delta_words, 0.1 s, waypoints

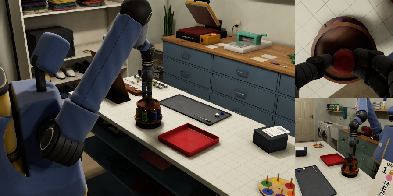R -8 740 1795, 0 100 -1, -11 -1 -99, 32, tips 0 -30 176, 15 25 177, -15 26 178. Camera 899, -1 38 92, 100 2 0

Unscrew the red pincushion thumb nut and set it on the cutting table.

R left 1 near 1 ccw 39 tipleft 1 close 14t500531488i500478492m500476491
